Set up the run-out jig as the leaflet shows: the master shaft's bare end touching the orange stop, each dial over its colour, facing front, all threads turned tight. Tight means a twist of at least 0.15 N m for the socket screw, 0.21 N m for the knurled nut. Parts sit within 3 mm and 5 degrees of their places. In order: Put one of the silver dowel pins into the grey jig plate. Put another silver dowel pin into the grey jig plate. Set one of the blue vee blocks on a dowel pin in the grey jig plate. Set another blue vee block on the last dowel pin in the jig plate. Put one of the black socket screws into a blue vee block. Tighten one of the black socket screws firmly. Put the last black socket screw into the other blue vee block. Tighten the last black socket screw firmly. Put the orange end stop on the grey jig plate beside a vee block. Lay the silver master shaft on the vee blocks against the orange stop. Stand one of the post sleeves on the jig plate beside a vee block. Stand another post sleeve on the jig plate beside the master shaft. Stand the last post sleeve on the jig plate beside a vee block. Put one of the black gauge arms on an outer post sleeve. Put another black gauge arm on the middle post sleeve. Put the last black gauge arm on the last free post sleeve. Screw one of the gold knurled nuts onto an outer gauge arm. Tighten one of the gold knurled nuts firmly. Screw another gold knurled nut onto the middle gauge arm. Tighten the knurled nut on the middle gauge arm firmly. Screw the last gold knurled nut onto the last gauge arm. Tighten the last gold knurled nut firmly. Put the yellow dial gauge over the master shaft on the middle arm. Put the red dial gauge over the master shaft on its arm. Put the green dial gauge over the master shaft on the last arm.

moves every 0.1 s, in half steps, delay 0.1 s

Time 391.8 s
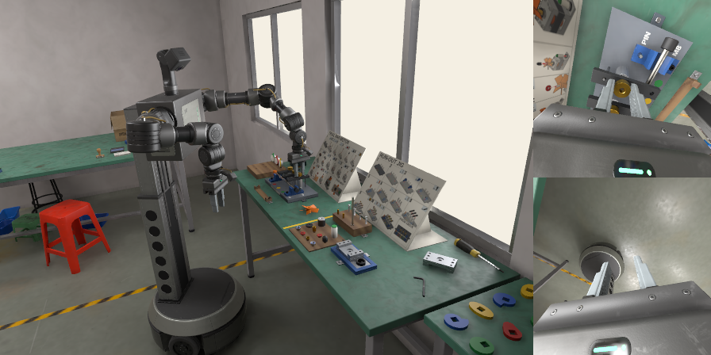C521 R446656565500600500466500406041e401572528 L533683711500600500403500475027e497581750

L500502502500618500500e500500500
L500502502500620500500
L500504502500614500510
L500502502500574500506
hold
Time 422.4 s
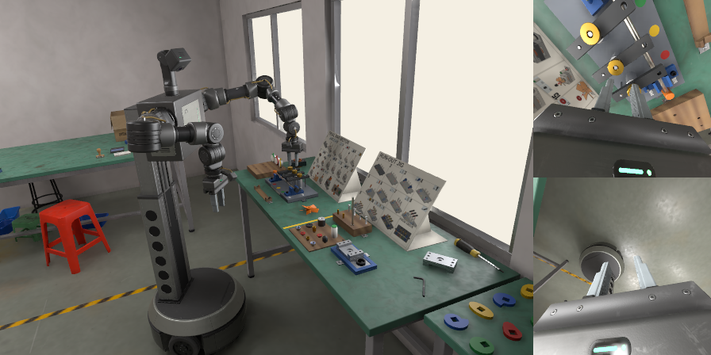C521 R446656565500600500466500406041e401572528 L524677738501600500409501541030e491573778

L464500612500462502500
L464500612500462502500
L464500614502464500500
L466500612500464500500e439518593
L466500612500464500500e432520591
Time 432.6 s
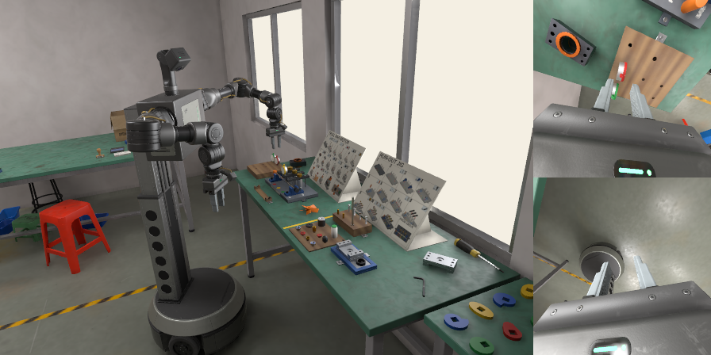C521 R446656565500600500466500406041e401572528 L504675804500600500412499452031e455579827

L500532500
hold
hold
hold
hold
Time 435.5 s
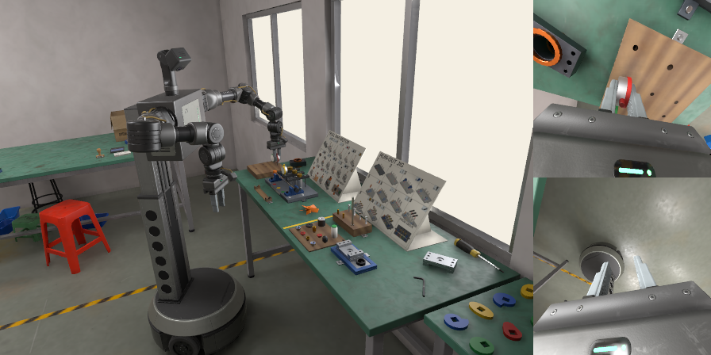C521 R446656565500600500466500406041e401571528 L504688804500600500412500452018e458585825

L500406494
L501396484
L504412452500502502500
L504440416500504502500
L506470390500506502500
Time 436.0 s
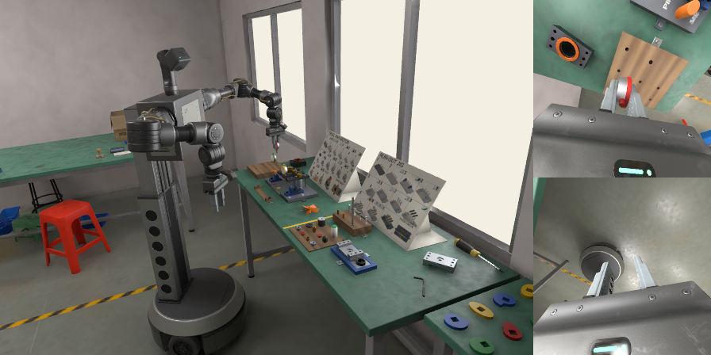C521 R446656565500600500466500406041e401571528 L504667795500600500412500453018e457577825

L508490381500508500500
L506498382500508500500e563486445
L506500382498508500500e565484437
L506498380498508500500
L506498382500506500500
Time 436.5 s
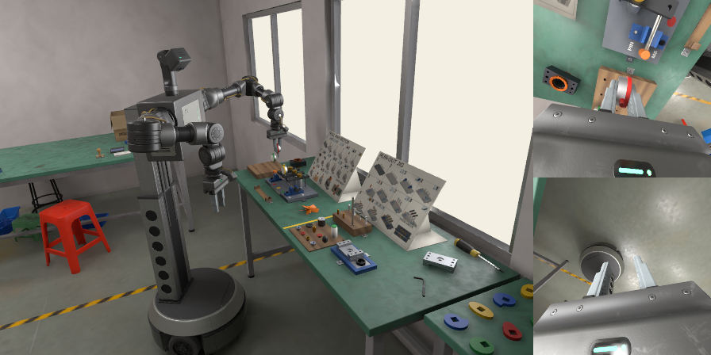C521 R446656565500600500466500406041e401572528 L506666765500600500409500459018e473574810

L506498380500506500500
L506502384498506500500
L505510394498506500500
L504522412500506500500
L503528446500504500500
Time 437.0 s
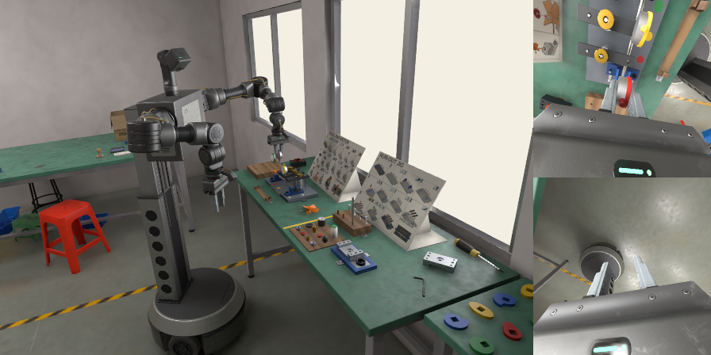C521 R446656565500600500466500406041e401572528 L507668738500600500407500464018e487575789

L501530476
L500520496
hold
hold
hold
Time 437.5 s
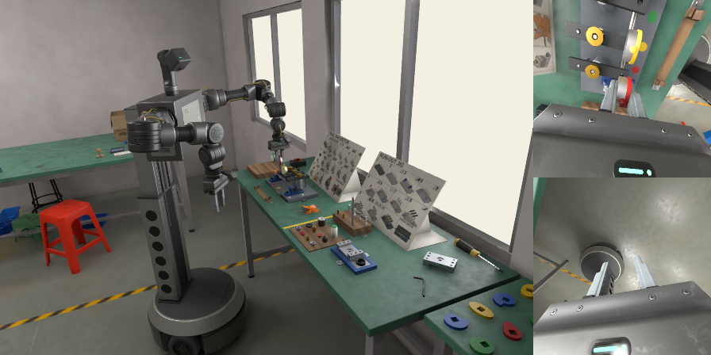C521 R446656565500600500466500406041e401572528 L508672735500600500407500464018e489578786

hold
L500508500
L500516500
L498520500500502500500
L500518500
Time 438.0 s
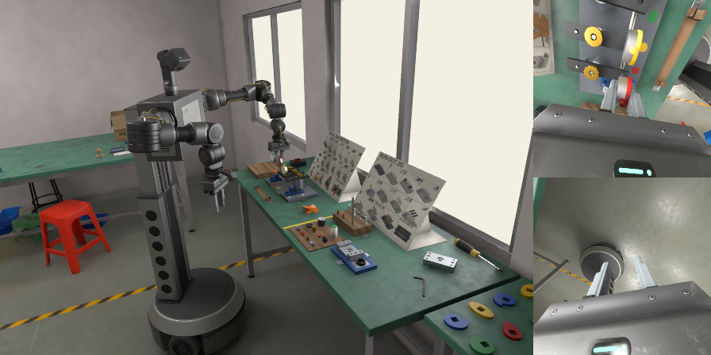C521 R446656565500600500466500406041e401572528 L508675734500600500406500465018e489580786

L500522500
L500524500e504510498
L498526502e502510496
L500522500
L500514500
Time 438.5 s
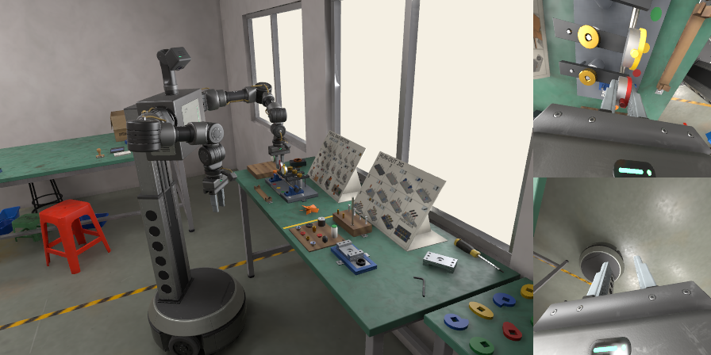C521 R446656565500600500466500406041e401572528 L508681735500600500406500465018e489583785

hold
hold
L498500500500500500510
hold
hold
hold
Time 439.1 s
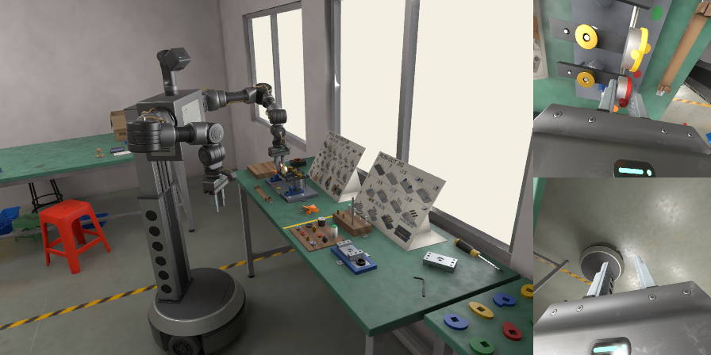C521 R446656565500600500466500406041e401572528 L507681734500600500406500465028e490583785

L500496500
L500478500
L500452502
L500422504
L499406512500498500503
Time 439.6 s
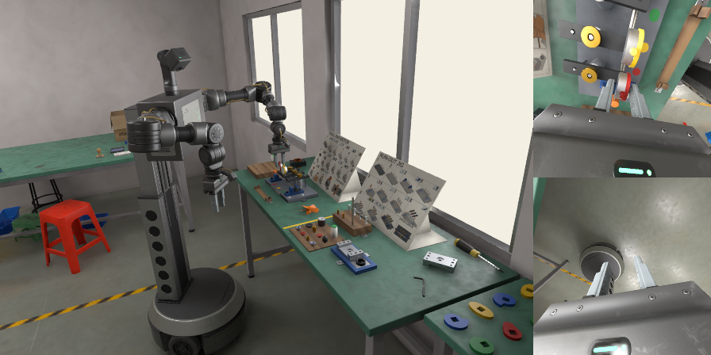C521 R446656565500600500466500406041e401572528 L507673735500600500406500465028e489578786

L494426546
L490462587
L488490613500496502500
L488498619e440498587
L486502617500496500500e434500585
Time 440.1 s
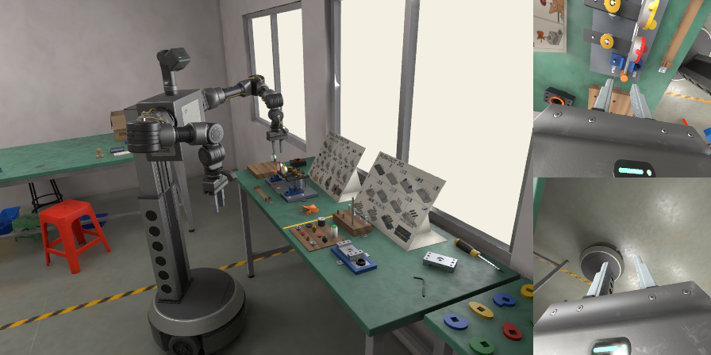C521 R446656565500600500466500406041e401572528 L505663755500600500407500463031e478572804

L486500615500496500500e432502580
L486500615502496500500
L488500615502496500500
L486502617500496500500
L488500619500496500500
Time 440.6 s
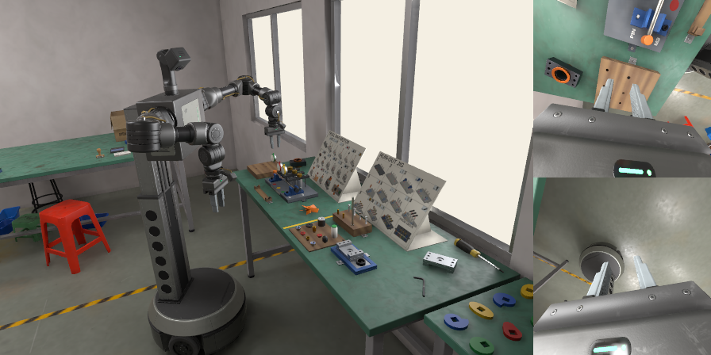C521 R446656565500600500466500406041e401571528 L502663784500600499408500460031e460574823

L488500617500496500500
L486502615502496500500
L486514611502496500500
L489528603
L494554574
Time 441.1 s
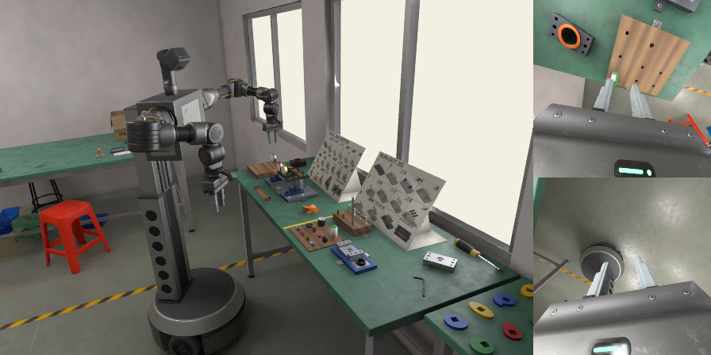C521 R446656565500600500466500406041e401571528 L499666813500600499410500457031e445579832

L496572540502498500500
L499568514e510512496
L500546504
L502520498
hold
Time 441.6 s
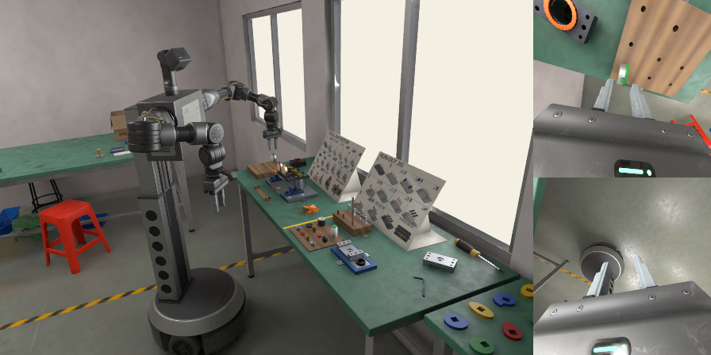C521 R446656565500600500466500406041e401572528 L499679818500600500410500456031e447582832

hold
hold
L500500500
L500512500
L498534500
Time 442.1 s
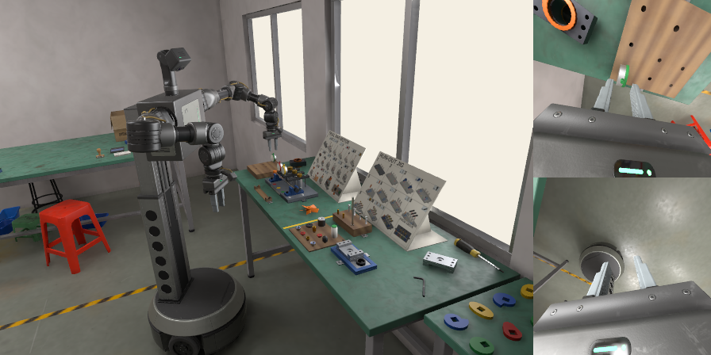C521 R446656565500600500466500406041e401572528 L499680818500600500410500456031e447582832

L498556500
L500566500
L502560500
L500544500
L498526500
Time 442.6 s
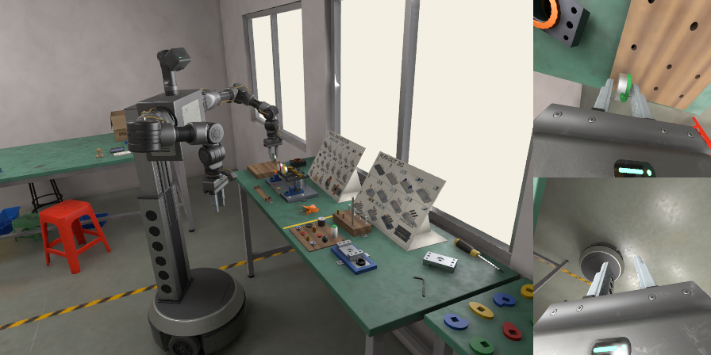C521 R446656565500600500466500406041e401572528 L499694818499600500410500456031e451587829

hold
L500502498
hold
L500500500498500500469
hold
hold
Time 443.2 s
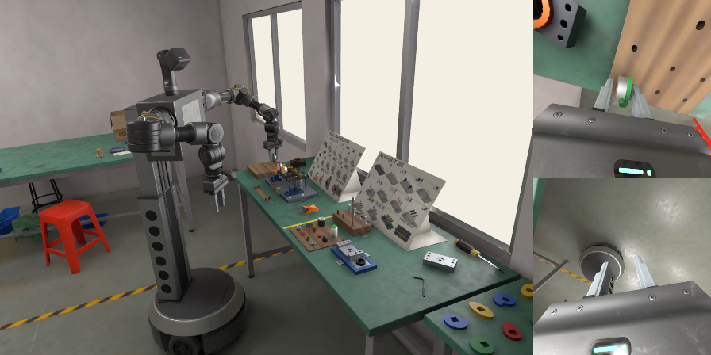C521 R446656565500600500466500406041e401572528 L499695818500600500410500456031e451588829

L500500500
hold
hold
L500490500
L500472500
L500450500
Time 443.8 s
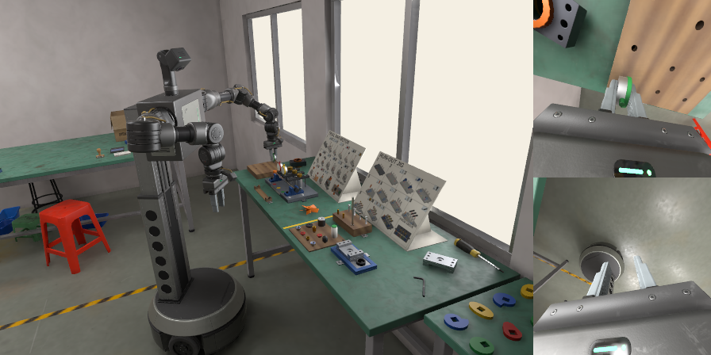C521 R446656565500600500466500406041e401572528 L499694818500600499410499456018e450587830

L500434500
L500418500
L500400500
L502388496
L501386488
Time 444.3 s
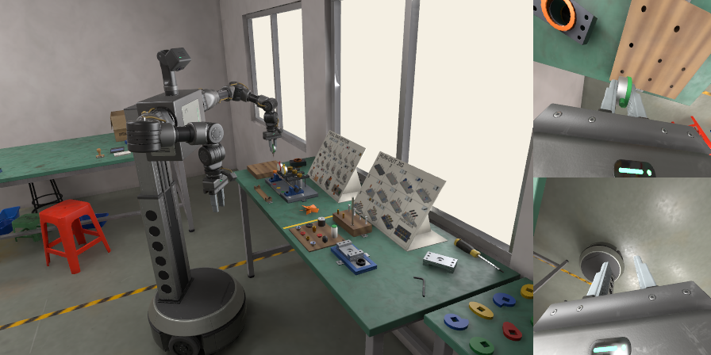C521 R446656565500600500466500406041e401572528 L499674818500600499410500456018e444581833

L506396468
L511414439500502500500e521456485
L518438411e543448472
L521464395502504502500
L520486387500504502500e564466457
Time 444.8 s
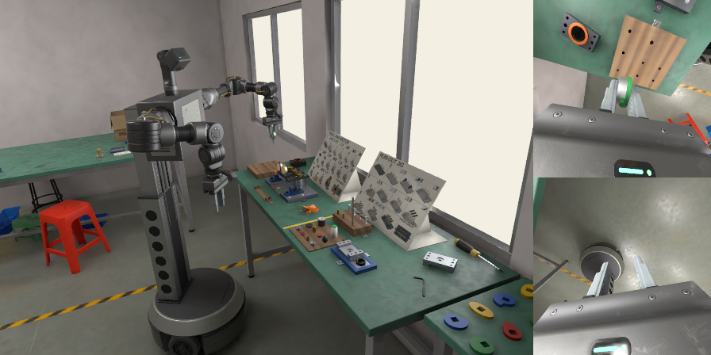C521 R446656565500600500466500406041e401571528 L501653805501600500410500457018e450571829

L520498385e566466451
L520500387498502500500e565466445
L518498387
L520498385498502500500
L520498383
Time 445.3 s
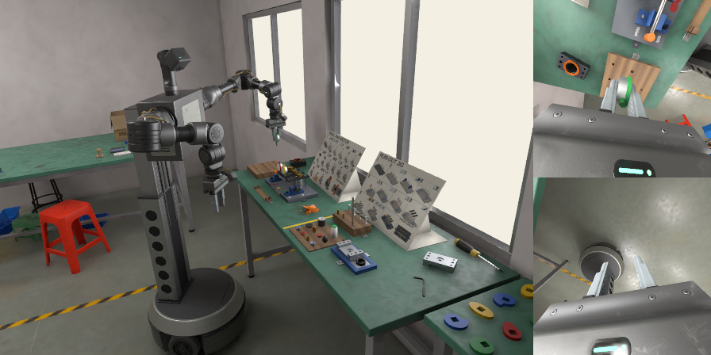C521 R446656565500600500466500406041e401572528 L506652776500600500409500459018e467564814

L520500385500504500500
L520498387e562486419
L520498387e558486415
L520498387498502498500e554490409
L520498387
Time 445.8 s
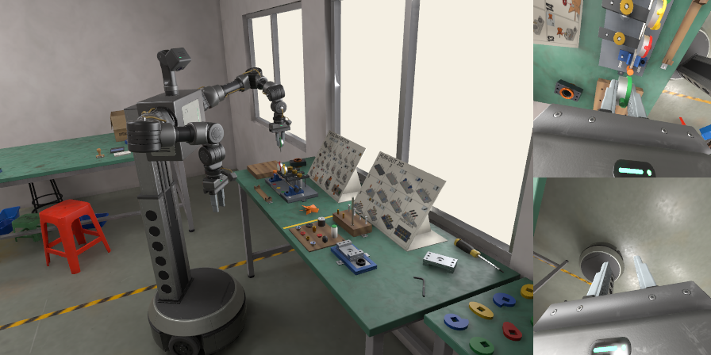C521 R446656565500600500466500406041e401571528 L511652747500600500408500461018e482561793

L520498385500504500500
L520500387
L520502387500504500500
L521516393
L517540405
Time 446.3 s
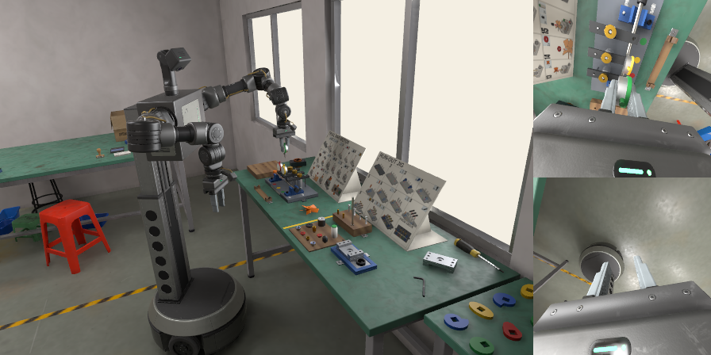C521 R446656565500600500466500406041e401571528 L516652718500600500407500464018e492562767

L510568429
L506582462
L503578488e509546480
L502558500
L500532504
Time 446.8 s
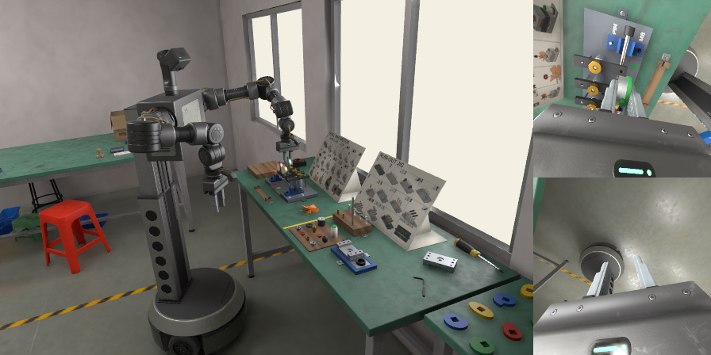C521 R446656565500600500466500406041e401572528 L519669706500600500407500464018e496574755

L498512502
hold
L500500500500502500500
hold
hold
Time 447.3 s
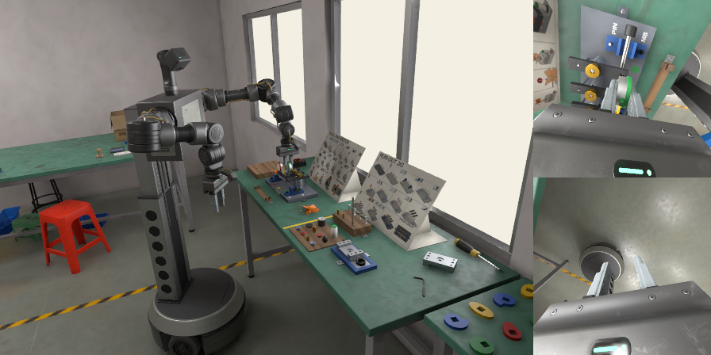C521 R446656565500600500466500406041e401572528 L519672706500600500407500464018e496575755

hold
L498498500
L498502500
L498510502
L498518502
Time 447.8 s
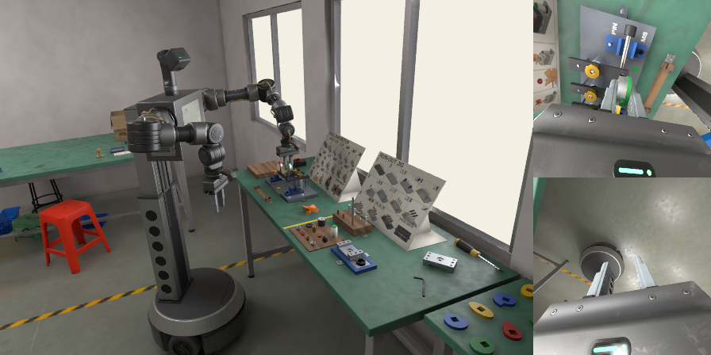C521 R446656565500600500466500406041e401572528 L518673706500600500407500465018e496576755

L498518500
L500520500
L500522500
L500526500
L498526500
